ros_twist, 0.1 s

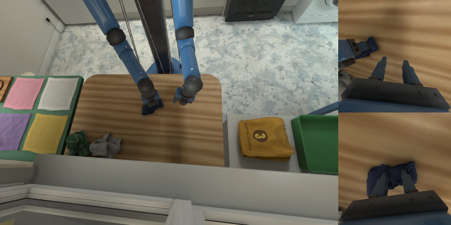R 477 46 159, 3 -5 -100, -40 91 -6, 38. L 487 216 240, -4 -31 -95, 13 94 -31, 44. Base. Camera 812 276 1028, -31 -14 -94, -8 99 -12

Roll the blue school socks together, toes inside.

right_twist: {linear: {x: -0.003, y: 0.016, z: 0.002}, angular: {x: 0.00, y: 0.00, z: 0.00}}
right_gripper: {position: 0.045}
left_twist: {linear: {x: 0.000, y: 0.000, z: 0.000}, angular: {x: 0.00, y: 0.00, z: 0.00}}
left_gripper: {position: 0.044}
cmd_vel: {linear: {x: 0.000, y: 0.000}, angular: {z: 0.00}}
